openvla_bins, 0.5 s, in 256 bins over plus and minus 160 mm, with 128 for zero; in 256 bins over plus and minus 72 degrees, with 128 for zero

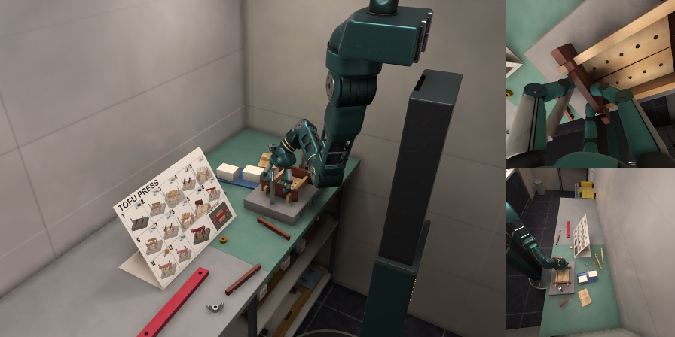R 105 63 1619, -5 89 45, 100 7 -1, 32, tips 0 -33 153, 6 4 152, -28 16 153. Base. Camera 1001, -1 -85 -53

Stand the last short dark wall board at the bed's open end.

128 128 128 128 128 128 115 128 110 127 149 140 135 115 135 128 128 128 128
